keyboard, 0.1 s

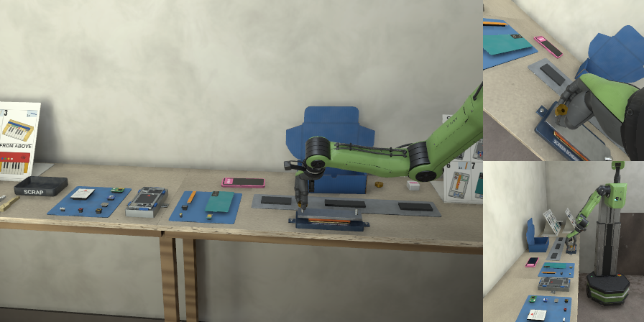R 184 611 1340, 1 100 0, -6 0 100, 21, tips 15 29 125, 24 64 125, 7 65 125, -10 43 56. Base. Camera 675, 0 34 94, 100 0 0

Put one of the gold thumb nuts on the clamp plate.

> f2 x15
